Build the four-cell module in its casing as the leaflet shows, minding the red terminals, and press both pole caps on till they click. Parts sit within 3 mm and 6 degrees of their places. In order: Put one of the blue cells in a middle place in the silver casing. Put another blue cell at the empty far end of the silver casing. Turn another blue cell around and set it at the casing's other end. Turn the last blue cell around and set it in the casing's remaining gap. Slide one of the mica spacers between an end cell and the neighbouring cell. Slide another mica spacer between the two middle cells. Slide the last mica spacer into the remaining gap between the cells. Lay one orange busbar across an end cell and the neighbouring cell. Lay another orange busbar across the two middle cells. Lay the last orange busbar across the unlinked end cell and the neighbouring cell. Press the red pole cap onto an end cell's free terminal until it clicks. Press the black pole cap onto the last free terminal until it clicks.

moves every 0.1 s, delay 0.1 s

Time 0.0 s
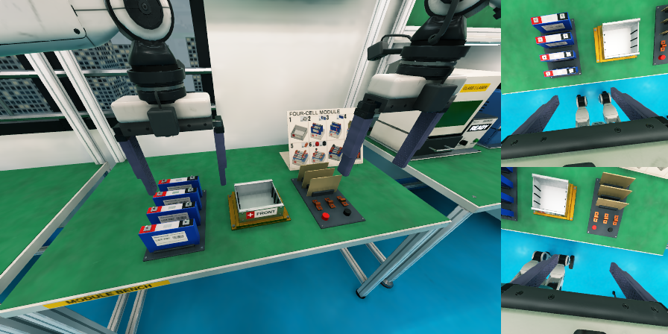C535 R565555328500600500598500521128e610490268 L468561320500600500598500521128e409503274

hold
B504500499
B515500498
B530500497
B543500495
B553500493
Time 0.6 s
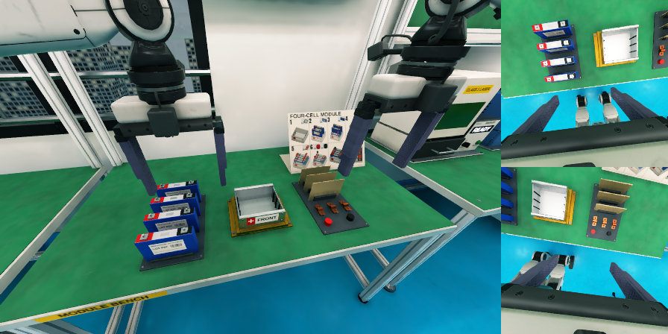C535 R565555328500600500598500521128e611490266 L468561321500600500598500521128e410503272

B558499493
B558499493
B554500493
B547500494
B536500496
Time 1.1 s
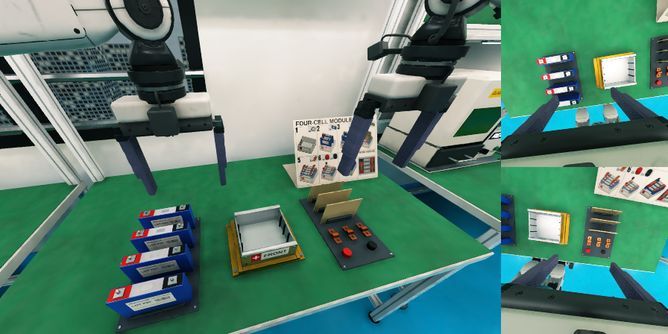C535 R565555327500600500598500521128e611490265 L468561320500600500598500521128e410503271

B522500497
B508500499
hold
hold
hold
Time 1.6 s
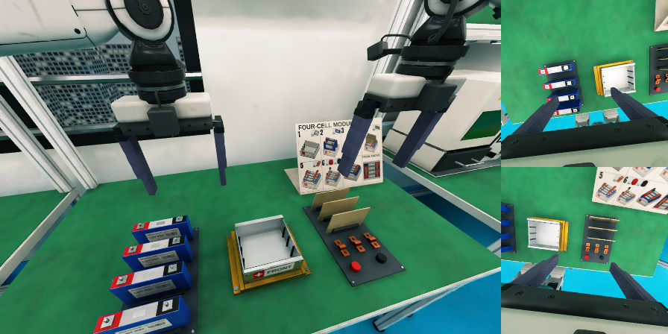C535 R565555328500600500598500521128e610490268 L468561320500600500598500521128e409503275

hold
hold
hold
hold
R501500500500501500500
R505499501500502500500
